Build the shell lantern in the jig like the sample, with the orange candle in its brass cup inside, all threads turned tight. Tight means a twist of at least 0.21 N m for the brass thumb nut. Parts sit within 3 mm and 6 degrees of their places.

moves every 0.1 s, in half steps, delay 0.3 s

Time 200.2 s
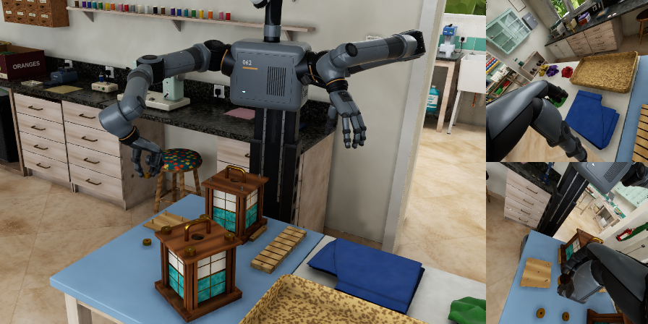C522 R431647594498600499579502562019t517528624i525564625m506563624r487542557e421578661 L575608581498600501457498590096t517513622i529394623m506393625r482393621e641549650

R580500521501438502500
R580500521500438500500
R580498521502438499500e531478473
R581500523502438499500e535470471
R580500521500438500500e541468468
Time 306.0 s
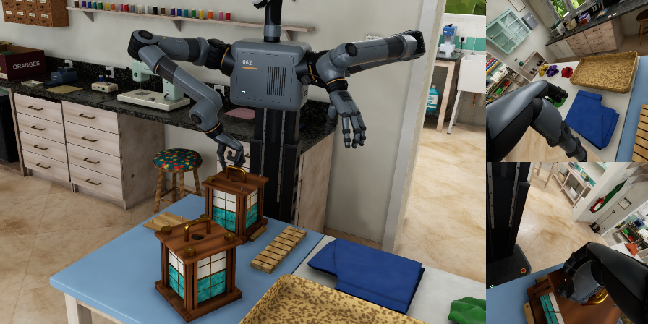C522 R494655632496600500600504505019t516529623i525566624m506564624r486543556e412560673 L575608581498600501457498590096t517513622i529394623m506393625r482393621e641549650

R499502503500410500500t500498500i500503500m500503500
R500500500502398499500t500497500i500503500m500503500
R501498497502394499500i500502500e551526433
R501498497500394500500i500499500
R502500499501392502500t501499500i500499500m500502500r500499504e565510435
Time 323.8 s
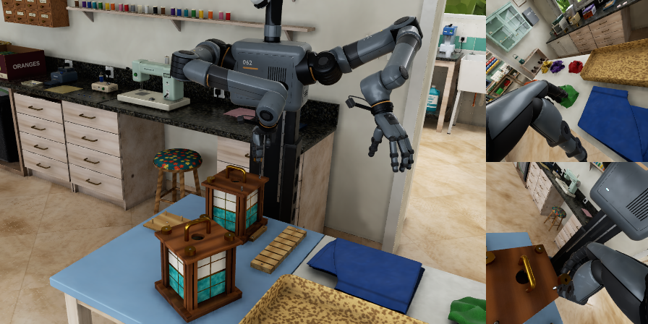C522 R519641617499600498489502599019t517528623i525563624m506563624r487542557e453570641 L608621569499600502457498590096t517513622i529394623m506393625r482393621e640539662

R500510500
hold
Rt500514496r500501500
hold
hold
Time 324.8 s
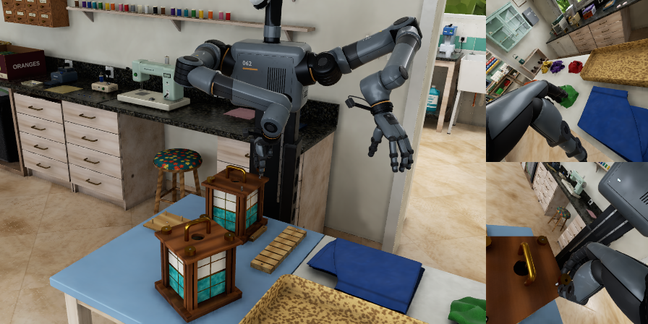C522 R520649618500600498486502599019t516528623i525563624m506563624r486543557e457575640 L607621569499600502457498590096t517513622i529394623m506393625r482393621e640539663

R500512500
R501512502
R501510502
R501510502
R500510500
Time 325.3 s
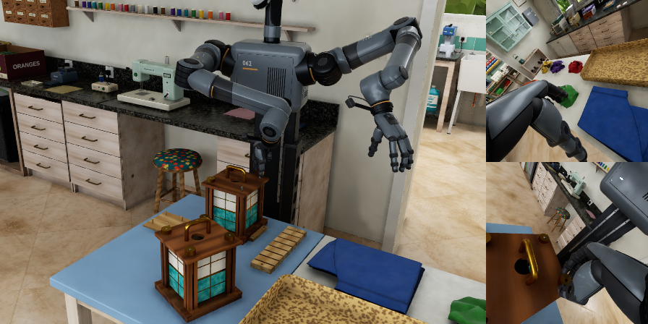C522 R520652618501600499486501599019t516528623i525563624m506563624r486543557e457577640 L607621569499600502457498590096t517513622i529394623m506393625r482393621e640539663

R500510500t502514496m500492496
hold
R500498500
hold
hold
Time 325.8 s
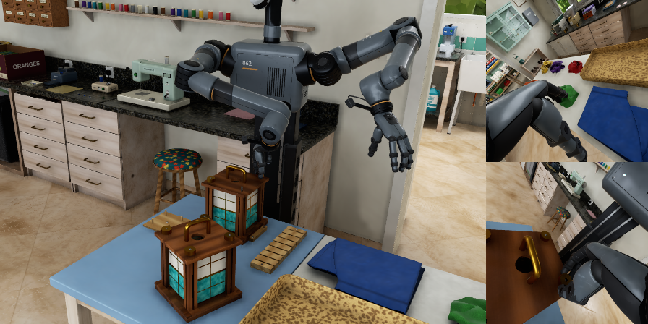C522 R520655618501600499486501599019t516527623i525563624m506563624r486543557e458578640 L607621569499600501457498590096t517513622i529394623m506393625r482393621e640539663

hold
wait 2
R503500501497548499500
R503500501497594499500e432502520
R501500502499610498500t501513497i500494498m500493498
R503500501500610500500e420490532
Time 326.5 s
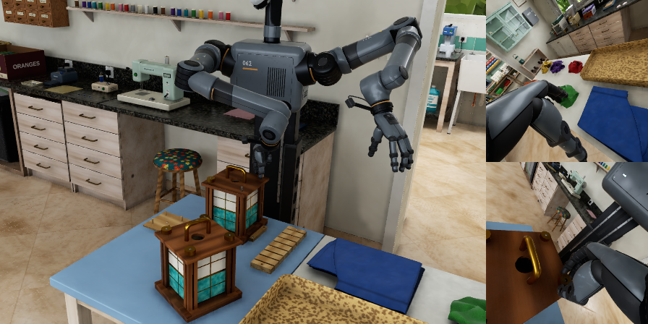C522 R520654618500600499490501600019t517527623i525563624m506563624r486543557e458578640 L607621569499600501457498590096t517513622i529394623m506393625r482393621e640539663

R503500501500610500500
R503500501499608498500e422470542
R502500499499598498500t502513497i500495499m500494498
R502500499499588498500t502512497i500496499m500495498e467444524
R502500499499578498500e487426515
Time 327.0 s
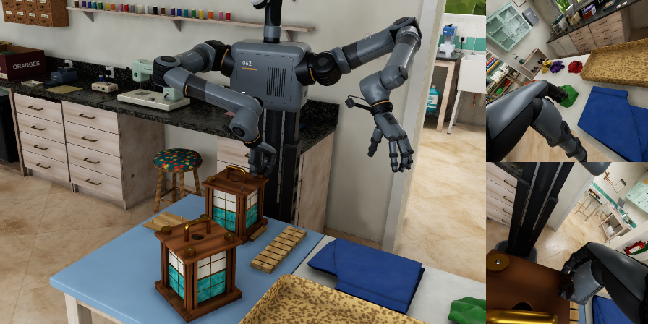C522 R520655618498600498581503559019t516527623i525563624m506562624r486543557e437577648 L607621569499600502457498590096t517513622i529394623m506393625r482393621e640539663

R502500499500566500500t502511498i500496499
R502500499500558500500t502510498m500495498e492476510
R503500501501554497500e468532521
R502502504501560497500i500497500m500496499e451596533
R501502502500574500500t502510498i500498500
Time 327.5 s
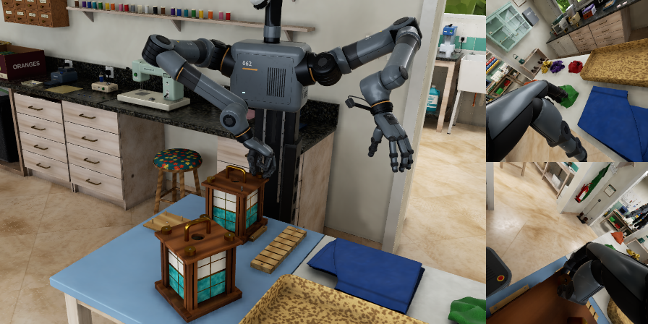C522 R521655618496600500599503488020t517527623i525563624m506562624r486543557e429561654 L607621569499600502457498590096t517513622i529394623m506393625r482393621e640540663

R500502500498586501500t502509498
R502502499498598501500t502507498i500498499m500496498e505602515
R502502499498608501500t502505499i500499499m500497499
R502502499498612501500t502504499r500499501e552580479
R502502499500602500500t501503500m500498500
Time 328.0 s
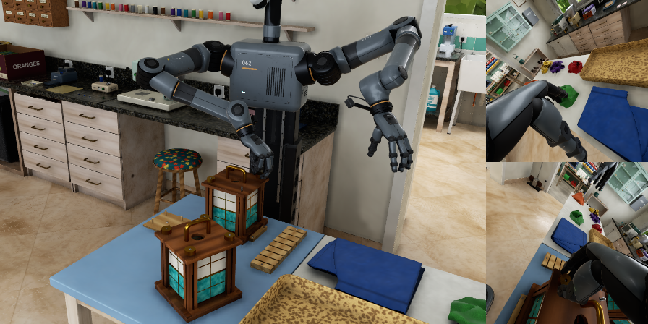C522 R520654618498600502569503427020t516527623i525563625m506563624r486543557e420581662 L607621569499600502457498590096t517513622i529394623m506393625r482393621e640539663

R500500500501560502500t500501500i500499500m500499500r500500501
R501500502499508503500t499500500i500500501m500500499r500501499
R501502502501452502500t500499499i500502500m500501499e470470511
R499502503501410502500t500498500i500503500m500502500
R495500502500392500500t500497500i500503500m500502500e448422521
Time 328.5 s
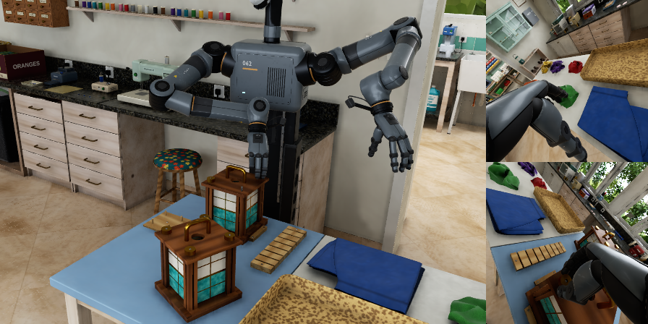C522 R521654617500600502498502400022t516526624i525563624m506564625r487542558e431600658 L607621569499600502457498590096t517513622i529394623m506393625r482393621e640540663

R496500500502390499500t500497500i500503500m500503500
R497498499501402497500t500499500i500502500
R499498498501416497500
R498498496502426499500t501501500i500503500m500501500r500498504
R498498495500436500500m500501500r500499505
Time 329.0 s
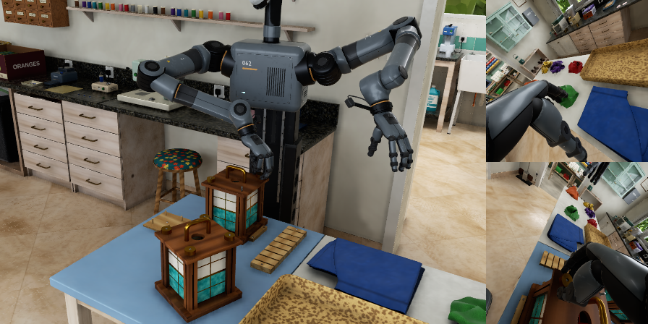C522 R520655618497600501575503434028t516523623i525567625m506568624r486543556e421584662 L607621569499600501457498590096t517513622i529394623m506393625r482393621e640539663

R498498495500446500500r500499505e535448475
R499498498500448500500m500501500r500499506
R500500500500438500500
R499500503502424499500r500499504
R501500502503414501500
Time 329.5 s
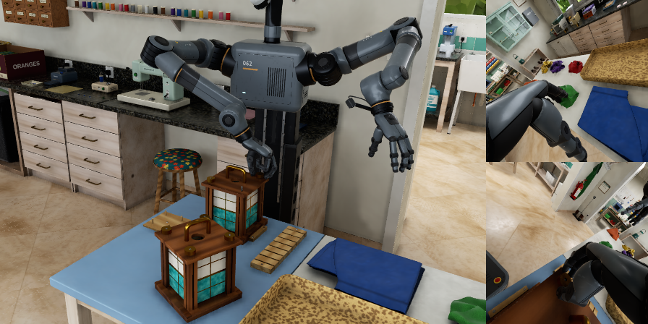C522 R520655618498600500600502492030t517524623i526570625m506569624r487542561e428562655 L608621569499600502457498590096t517513622i529394623m506393625r482393621e640540663

R502500499501402502500e556544464
R503500501500392500500
R503500501500388500500e583522460
R500500500501388502500
R497500499501388502500e591498468
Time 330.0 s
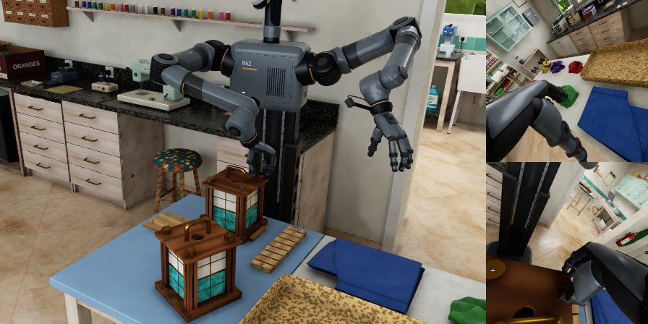C522 R520654618500600499575501566030t517524623i526570625m506570624r487540566e435575649 L607621569500600501457499590096t517513622i529394623m506393625r482393621e640539663

R497502499499388503500
R497500499497388503500
R499498498499388503500t500502500i500498500m500498500e561486490
R499500498499386503500t500504500m500499500
R499500498496394502500t501512498i500494499m500495499r500500498
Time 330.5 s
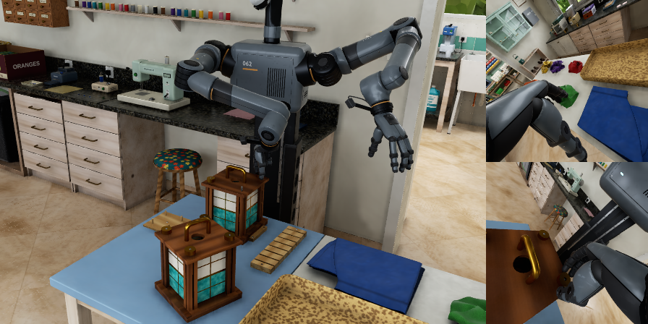C522 R521655618502600500479500598030t517524623i526570625m506570624r487540566e457578640 L607621569499600502457498590096t517513622i529394623m506393625r482393621e640540663

R498502501498436501500t500503500i500496500m500496500r500500501
R497500499498488501500t500499500i500500501r500500501e504490498
R498500501498542501500t501512497i499493499m500496499r500500499
R500500500498584501500t503528490i499487496m500490496r500500497
R499500498500604500500t503529489i499485495m500490495e471516504
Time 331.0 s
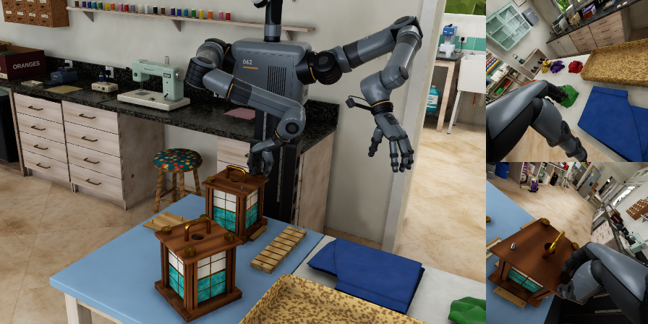C522 R521655618502600501414501552022t517528623i525567625m506566624r487540566e467575638 L607621569499600501457498590096t517513622i529394623m506393625r482393621e640539662

R497500499500608500500t504528490i499483495m500490496r500500497
R496500502500610500500t505525491i499484495m500491497r500500497e440510512
R497500503500608500500t505521493i499487496m500492498
R499500503500608500500t506518495i499489497m500495499r500500497e422498522
R499500503500608500500t505513497i499492498m500497499
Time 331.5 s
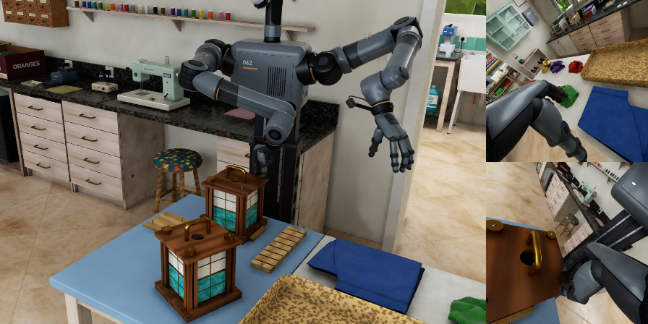C522 R521655618501600499481501598017t514531623i525566625m506562623r487540563e461578639 L608621569499600502457498590096t517513622i529394623m506393625r482393621e640539663

R500500504500608500500t505510498i499494499m500499500r500501497
R500500504500608500500t504507498i500495498m500501500e420476541
R500502504499606498500t503506499i500496499m500502501r500501498
R499502503497602499500t503504499i500497499m500503501r500501500e450442534
R500500504497582499500t503505499m500501500r500500501e480426518
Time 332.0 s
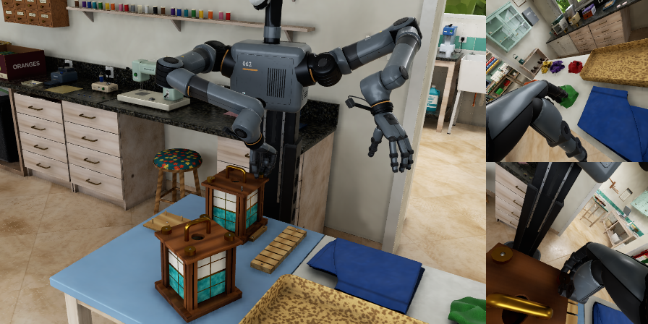C522 R520654617499600500575501566019t516529623i525566625m506562623r487541559e440577646 L607621569499600502457498590096t517513622i529394623m506393625r482393621e640540663

R502500504499560498500t503509498i500495499m500498499r500500501
R501500502499550498500t503511498i499494499r500501500
R502500504500546500500t503513497m500497499r500501499e495474509
R503500507500548500500r500501498e466540522
R504500505499554498500t502510497m500499499e447588533
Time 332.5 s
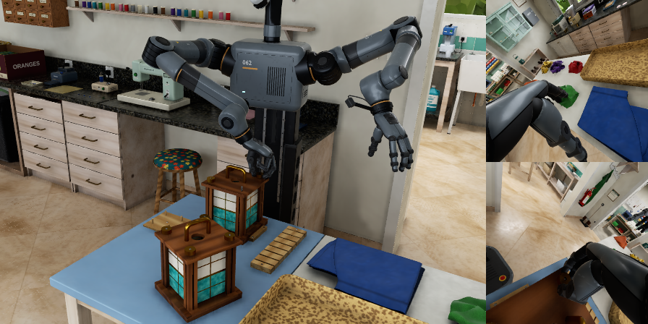C522 R520655617498600500600502494020t517528623i525566625m506563624r487542559e429562654 L607621569499600501457498590096t517513622i529394623m506393625r482393621e640539662

R504500505497558499500t503508498i500496499m500501500
R504502505498566501500t503507498i500497499
R503502503498584501500
R505500502498600501500t503508498i500495499m500499500e513594505
R505500502498608501500t503511497i499494498m500497499
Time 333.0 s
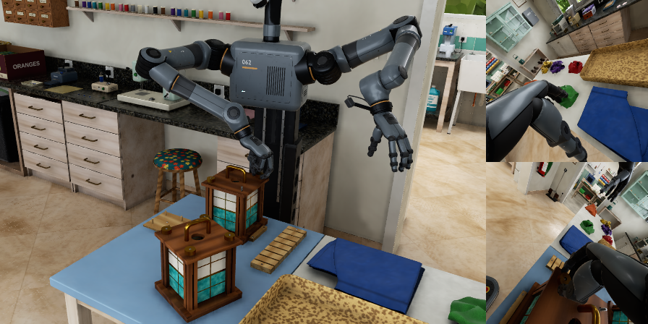C522 R520655617498600502583503445020t516529623i525566625m506564623r486543557e422572659 L607621569499600502457498590096t517513622i529394623m506393625r482393621e640539662

R504500500496592502500t504515496i499493498m500496499
R504498500496548502500
R504498500498514501500
hold
Rt504514497
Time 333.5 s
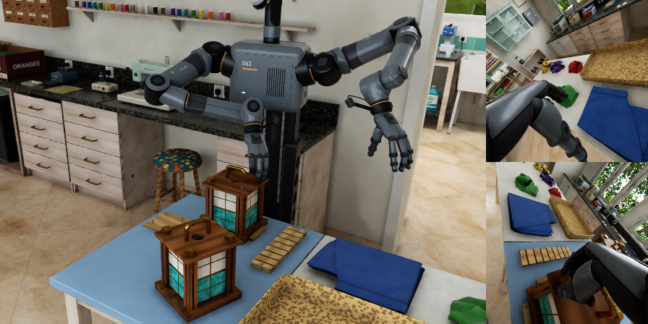C522 R520655618499600502513502401019t516529623i525565624m506563624r486543557e427596660 L607621569499600501457498590096t517513622i529394623m506393625r482393621e640540663

R500500500500500500500
hold
hold
R502500499
R500500500500500500500
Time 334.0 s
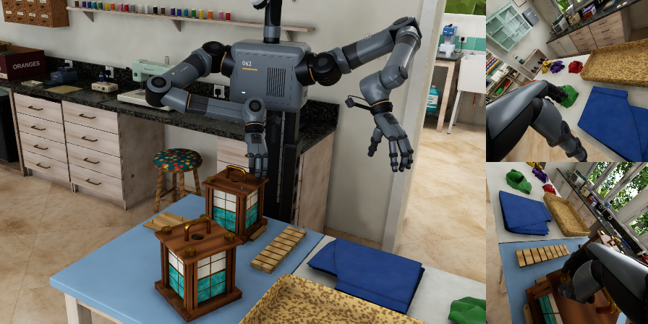C522 R520655618500600502510502401019t517529623i525566625m506563624r486543557e428597660 L607621569499600501457498590096t517513622i529394623m506393625r482393621e640540663

hold
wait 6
R504500498500498500500t503512496
R506500499497488499500t501505499i500497500m500499500
R506500499497452499500t501500500i500501500m500501500
R504500500500414500500t500499500e460444518
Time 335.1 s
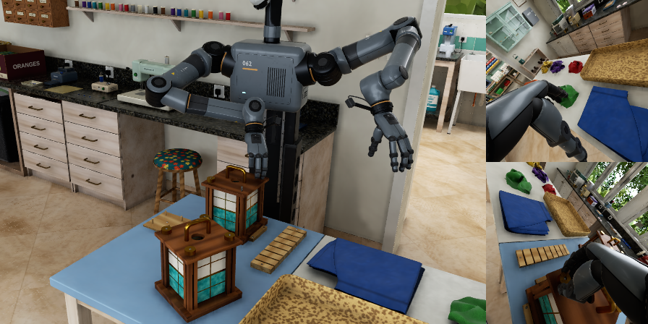C522 R520655618500600502510502401019t517530624i525566625m506563624r486543557e427597660 L607621569499600501457498590096t517513622i529394623m506393625r482393621e640540663

R503500501503396501500t500499500i500502500m500502500
R503500501503396501500t500499500i500503500m500502500e482406495
R502498499500412500500t500497500i500504500m500504500
R500498500499430498500t500497500i500502500
R499498498502438499500t499497500m500502500
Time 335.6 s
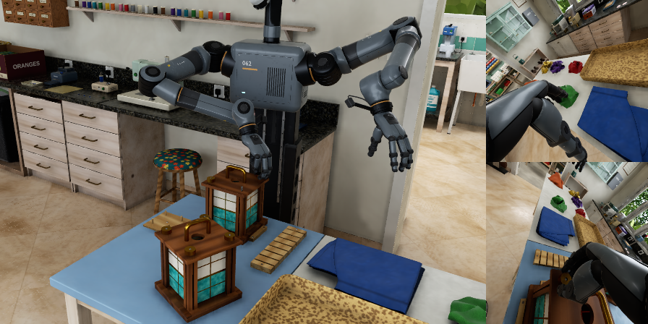C522 R520655618498600501561502421023t517527624i525567625m506565624r486543557e421586662 L607621569499600501457498590096t517513622i529394623m506393625r482393621e640539663

R498498496500442500500t500499500e547414468
R498498496500444500500r500499504e534458478
R500500500501446502500m500501501r500498506
R502500504501440502500r500498507
R500502504501422502500r500499506
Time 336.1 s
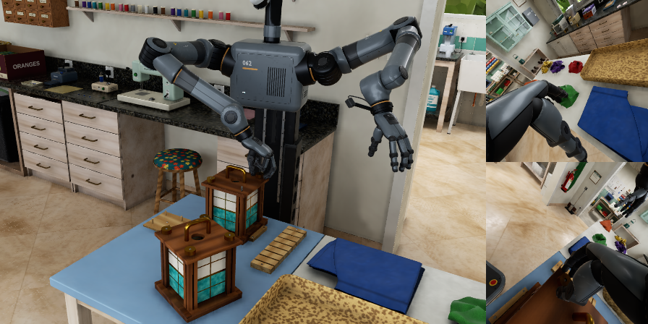C522 R520655618498600500598502479030t517523624i526570625m506568624r486543557e427562655 L607621569499600501457498590096t517513622i529394623m506393625r482393621e640540663

R500500504503404501500e539556469
R501500502503394501500r500500503
R502500499501392502500e576532459
R503500501501392502500
R501500502499392503500e584508466
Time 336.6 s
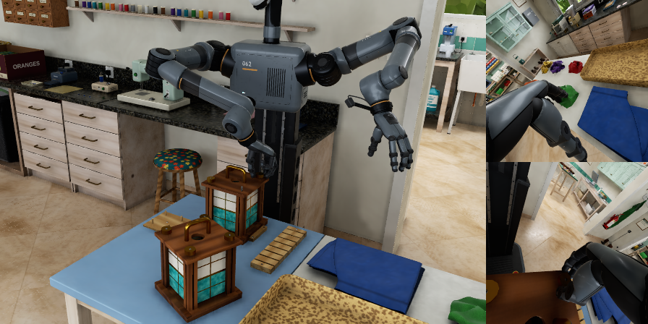C522 R520655618498600498589503546030t517523624i526570625m506570625r487541565e433572650 L607621569500600501457499590096t517513622i529394623m506393625r482393621e640540663

R498500501499392503500
R496500500500390504500e577496480
R497500499498390505500
R500502500497392503500t500503500i500497500m500498500e557486490
R500502500499392503500t500506499i500497499m500497499 Le499508503
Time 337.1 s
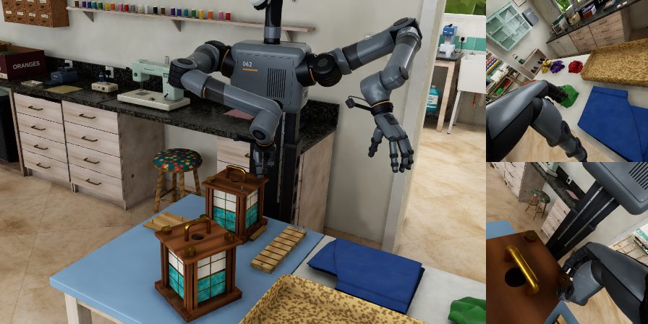C522 R521655618501600498507502600030t517523624i526570625m506570625r487541567e454578641 L607621569499600502457498590096t517513622i529394623m506393625r482393621e640540663

R497500499499400503500t500503500i500497500m500497500e524478496
R498500501499438503500t500505499i500497499m500497499
R498498501498488501500t501517495i499491498m500492497r500500498
R497500499498544501500t503530488i499485495m500486494r500500497
R497500499500586500500
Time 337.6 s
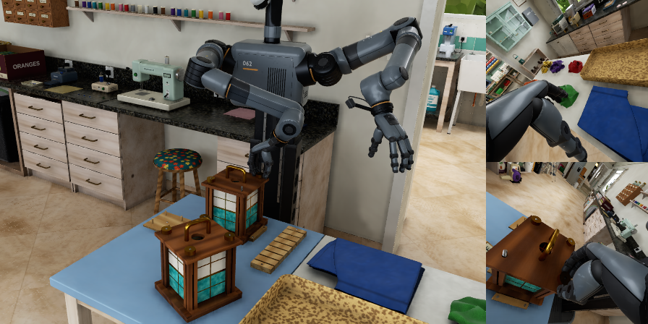C522 R521655618502600499419502558024t517527623i525568624m506567624r487541567e467574638 L607621569499600502457498590096t517513622i529394623m506393625r482393621e640540663

R498500501499604498500t505530488i499484495m500487495r500500497e465516505
R498500501499608498500m500488495r500500497
R498500501499610498500t504526490i499485496m500490496e442508513
R498500501499610498500t504523492i499488497m500492497r500500497 Le501494497
R499500503499610498500t504519494i499490498m500494498e424496521
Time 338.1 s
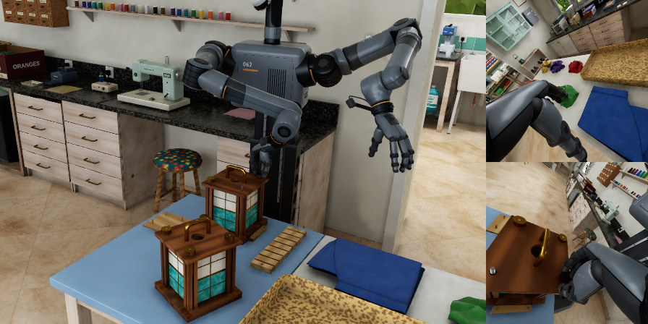C522 R521655618501600497452503588018t516530623i525566624m506563623r487541564e463576639 L608621569499600502457498590096t517513622i529394623m506393625r482393621e640540663

R499500503501610497500t504516496i499492498m500495499r500500497
R499500503501608497500t503513496i499493498m500497499r500501497
R499500503501608497500t503511497i500495498m500498499e422478540
R499502503499608498500t502509498i500496499m500499500
R501502502499604498500i500495499r500501499e451442533
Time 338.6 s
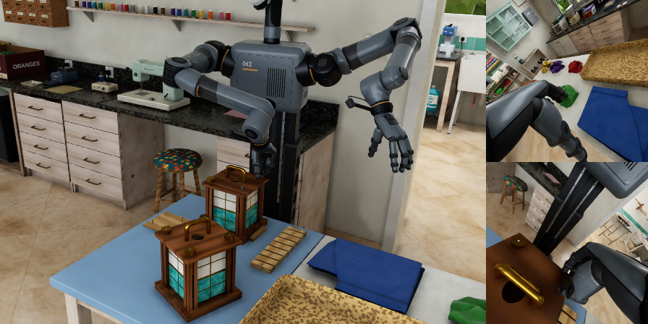C522 R521655617498600497551503586019t516529623i525566625m506563624r487541559e444577644 L607621569499600502457498590096t517513622i529394623m506393625r482393621e640540663

R502500504499584498500t503513496i499493498m500496498e477426522
R502500504499560498500t503515496i499492498e500430509
R501500502501550497500t503516496i499491498m500495498r500501500
R502500504501548497500t503518495i499491498m500494498e495476509
R505500506499550498500e465538520
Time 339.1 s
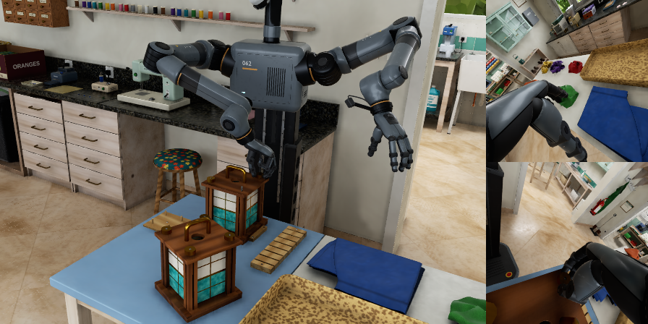C522 R520655617496600499599504509020t517529623i525566624m506563624r487542557e430564653 L607621569499600501457498590096t517513622i529394623m506393625r482393621e640540663

R505500506499554498500t503516496m500496499e444588532
R502500505499556498500t504515496i499493498m500497499e453604532
R504502505499564498500t504513497i500494499m500497499
R504502505499584498500t504511497i500495498m500498499e487600524
R503502503499602498500t504510498i500495499
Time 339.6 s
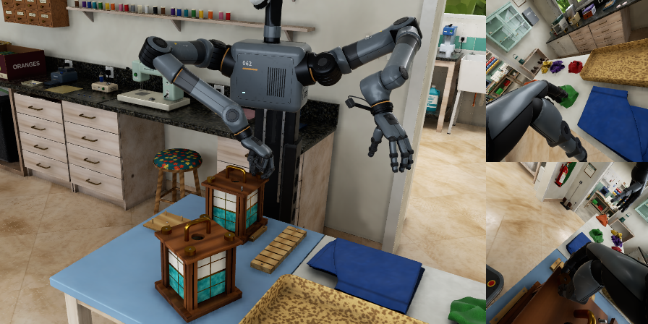C522 R520655617497600501592503462019t516528623i525565624m506563624r486543557e425566657 L607621569499600502457498590096t517513622i529394623m506393625r482393621e640539663

R505502502499608498500t504509498e535590491
R505500502497594499500t502506499i500497500m500499500
R505500502498552501500t500502500i500499500
R504502500500502500500t499500500i500501500m500501500
R504502500500448500500t500499500i500502500m500501500e474462510
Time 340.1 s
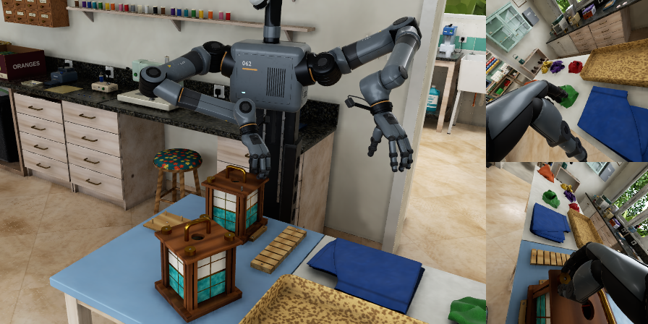C522 R520655618500600502534502406020t517528624i525566625m506563624r486543557e423591661 L607621569499600501457498590096t517513622i529394623m506393625r482393621e640540663

R503502501501410502500t501499500i500503500m500502500
R498500501501394502500t501498500i500503500m500503500
R498500501500396500500t500497500m500503500e489408494
R499498498500416500500
R502496499502434499500t500499500m500502500r500498504
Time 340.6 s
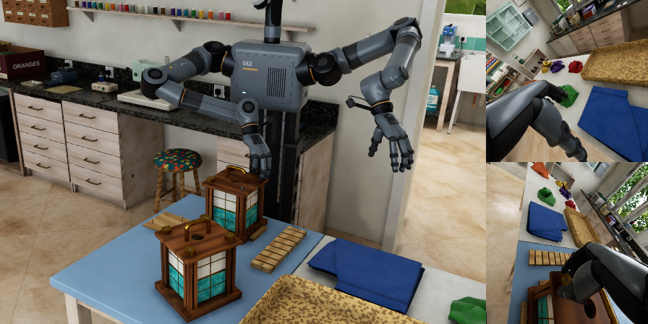C522 R521655618499600501547502412024t516526624i525567625m506565624r486543557e422589661 L607621569499600502457498590096t517513622i529394623m506393625r482393621e640540663

R502498499502440499500i500501500m500502500r500499505
R498498496500444500500t501500500r500499505e551418468
R497498497498450501500r500499505
R498500501501452502500r500499505
R499500503501450502500r500499504
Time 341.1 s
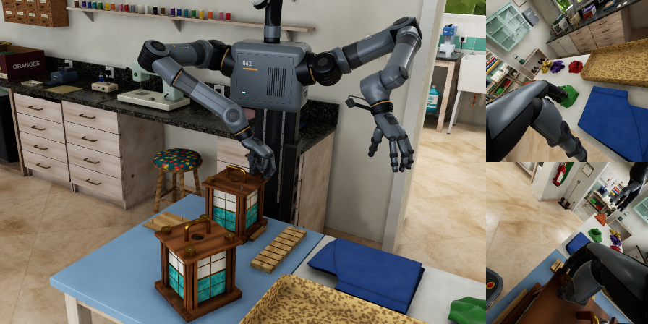C522 R521655618498600500595502470029t516523624i526569625m506569624r487542560e426563656 L607621569499600501457498590096t517513622i529394623m506393625r482393621e640539663

R500500504503432501500
R501500502503410501500
R503500501503396501500e554556464
R502500499501392502500
R503500501501392502500e579522462
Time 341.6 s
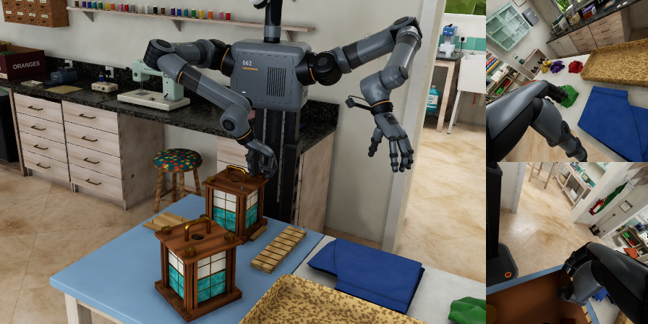C522 R520655618497600499597503523030t517524624i526570625m506570624r487541566e431566652 L607621569499600501457498590096t517513622i529394623m506393625r482393621e640539663

R501500502501392502500
R498500501499390503500e583504471
R497500499499390503500
R497500499499392503500e566492485
R497500499497392503500t500502500i500498500m500499500
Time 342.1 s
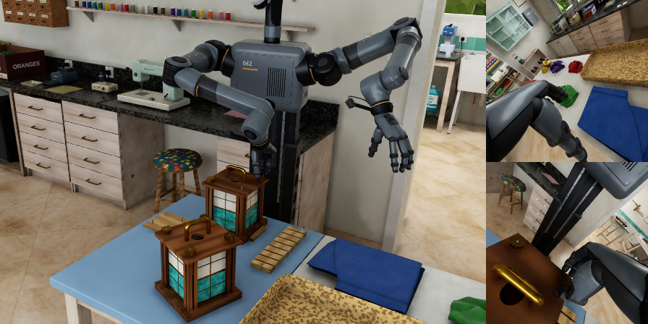C522 R521655618500600498533502594030t517524624i526570625m506570624r487540566e449577642 L607621569499600502457498590096t517513622i529394623m506393625r482393621e640540663

R497502499497392503500t500504499e543482494
R498502501497392503500t500502500i500499500m500500501
R498500501497424503500t500505500i500495500m500495500
R499500498499470503500
R499500498t501509498i500494499m500495498
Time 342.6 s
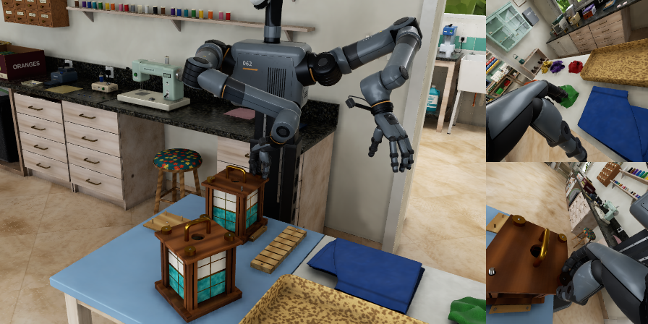C522 R521655618502600499436503577028t517525624i525569625m506569624r487540566e465575638 L608621569499600502457498590096t517513622i529394623m506393625r482393621e640540663

R499500498t502518494i499490497m500493497r500500497
hold
Rt502516495i499490497m500494498r500500497
R497498499500502500500t502514496r500500497
R497498499500532500500t502511497i499492498m500497499r500500497
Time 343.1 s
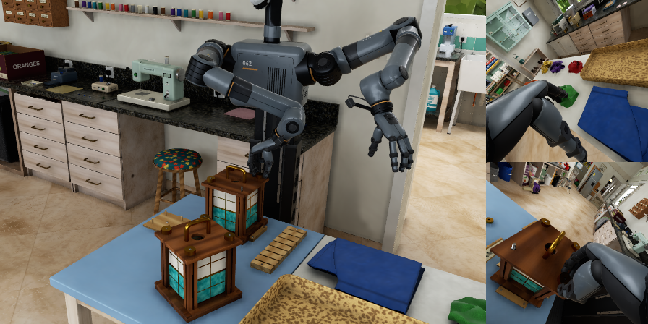C522 R521655618502600499414502551019t517529623i525566625m506564623r487541566e467573638 L607621569499600502457498590096t517513622i529394623m506393625r482393621e640539663

R497500499502576499500t502509498i499493498m500498500e487510501
R498500501502600499500r500500497
R500500500502608499500t503511497m500497499
R498500501499610498500t503512497r500501497e443510510
R498500501499608498500t502510498m500498499
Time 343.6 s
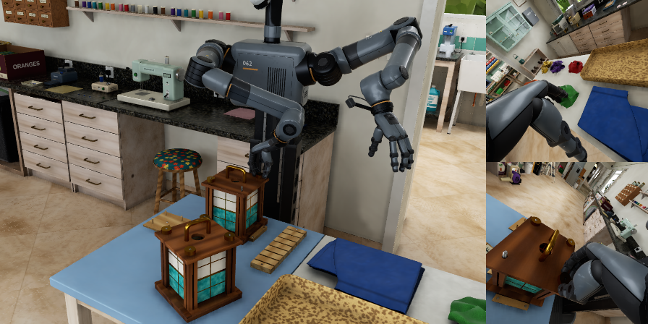C522 R521655618501600499431502572019t516529623i525566625m506563623r487541561e466574638 L608621569499600501457498590096t517513622i529394623m506393625r482393621e640540663

R499500503499608498500t502511497e423498520
R499500503500608500500r500501499 Le499506503
R499498503500608500500t503511497
R501500502499608498500t503512497m500497499r500501499
R501500502499606498500i499493498e428470539
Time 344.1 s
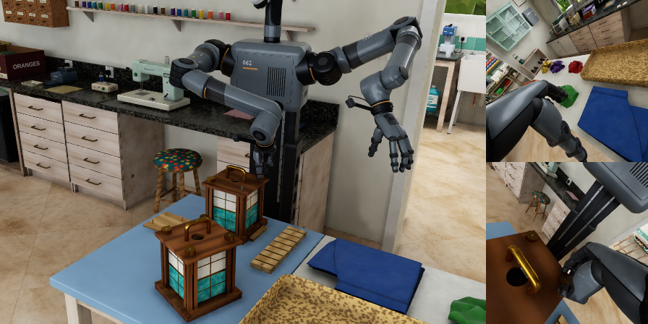C522 R520655618499600498527502596019t516529623i525565625m506563623r487541557e451577642 L607621569499600502457498590096t517513622i529394623m506393625r482393621e640540663

R499500503497604499500
R501500502497586499500e473434523
R503498503498558496500e501432508
R503498501499542498500
R502500499498540501500
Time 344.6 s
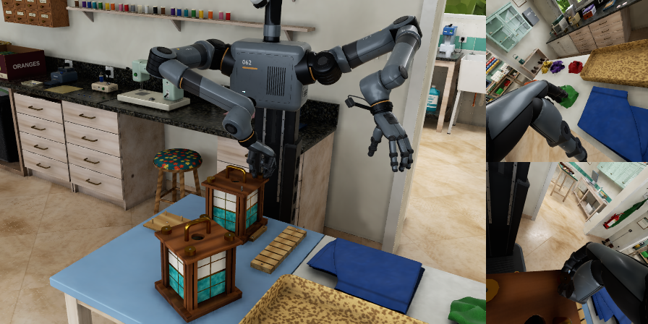C522 R520655617497600499596504527019t517529623i525566625m506563623r486543556e432568651 L607621569499600501457498590096t517513622i529394623m506393625r482393621e640539662

R501500502498538501500e509462505
R502500505500540500500e460542518
R504500505501550497500t502510498i499494499m500499500
R502500504499556498500t504512497
R502500504498562501500
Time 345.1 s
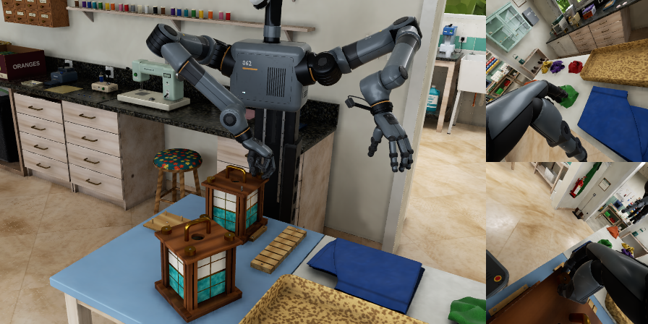C522 R520655617496600499598504482019t517529623i525565624m506563623r486543556e434552653 L607621569499600502457498590096t517513622i529394623m506393625r482393621e640540663

R503502503498580501500t504510497e481600522
R505502502498600501500t503508498i500495498
R503500501497608499500i500495499m500499500e528584489
R503500501497602499500t503506499i500497499
R503500501498562501500t501502500i500499500m500499500
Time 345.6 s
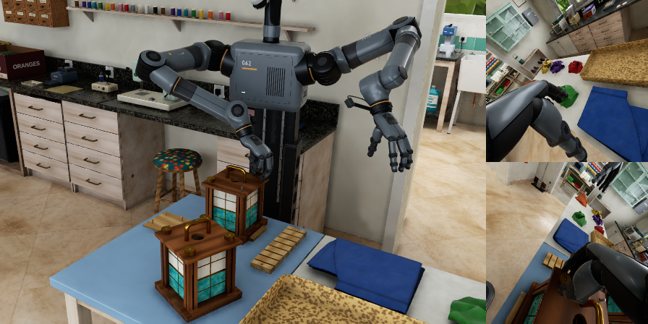C522 R520655618497600501572503431019t516529623i525565625m506563624r486543556e421578660 L607621569499600502457498590096t517513622i529394623m506393625r482393621e640539663

R504500500501514502500t500499500i500501500m500501500
R503500501501458502500
R500500500501416502500t501499500i500503500m500502500e461446520
R498500501503398501500t500499500i500503500m500502500
R498500501502396499500t500497499i500504500m500503499e485406500
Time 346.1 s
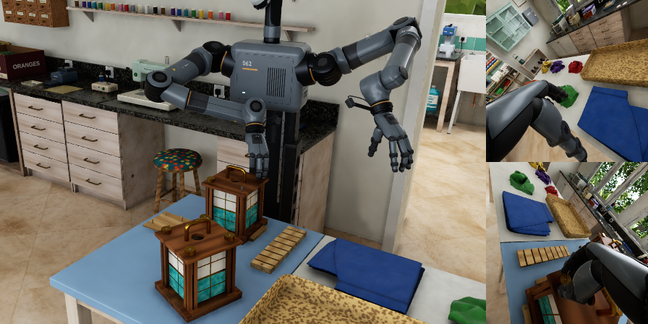C522 R520655618499600502514502401022t515527624i525565625m506564624r486543556e428592657 L607621569499600502457498590096t517513622i529394623m506393625r482393621e640539663

R499500498502412499500m500503499
R499498498502432499500t500499500m500502500r500500501
R502498499502440499500m500502501r500499505
R499498498502446499500e563398469
R496498495500456500500t501500500r500499505e547440478
